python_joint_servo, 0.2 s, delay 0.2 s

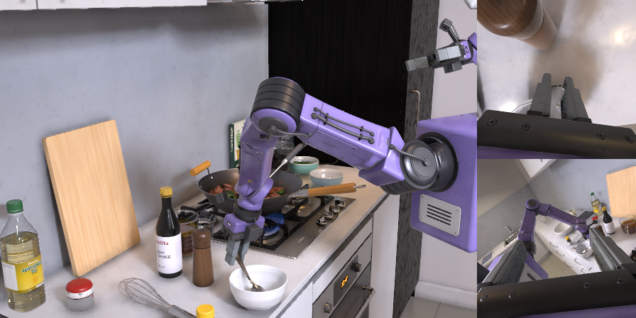R joints 155 73 54 121 25 -59 148, 364 -97 545, -5 99 -9, 95 2 -33, 94. L joints 155 55 -9 118 74 46 39, 439 443 77, 21 16 -96, 18 -98 -12, 19. Torso joints 841. Camera -728 1052 700, 85 -46 -27, -48 -88 -2
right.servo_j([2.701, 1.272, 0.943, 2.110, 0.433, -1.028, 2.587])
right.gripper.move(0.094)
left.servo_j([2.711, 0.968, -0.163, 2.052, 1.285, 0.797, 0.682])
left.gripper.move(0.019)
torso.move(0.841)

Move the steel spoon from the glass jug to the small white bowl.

right.servo_j([2.700, 1.271, 0.944, 2.109, 0.434, -1.028, 2.586])
left.servo_j([2.696, 0.973, -0.158, 2.048, 1.275, 0.791, 0.691])
left.gripper.move(0.000)
